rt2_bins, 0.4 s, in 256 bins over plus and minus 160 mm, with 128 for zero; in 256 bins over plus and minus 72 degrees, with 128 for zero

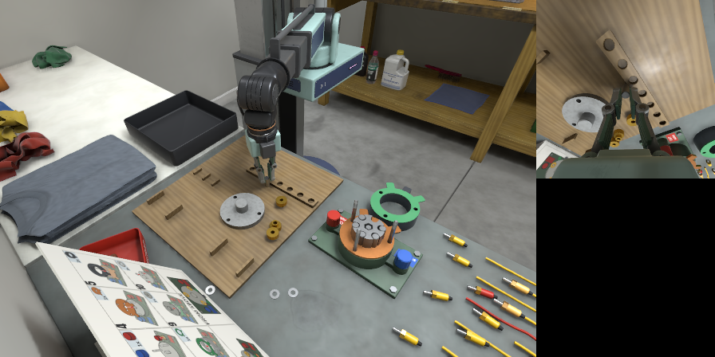R 331 -568 49, 0 1 -100, 50 87 0, 13. Camera 762 -977 581, -53 51 -68, 73 68 -6

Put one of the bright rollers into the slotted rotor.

0 130 128 166 128 128 128 234
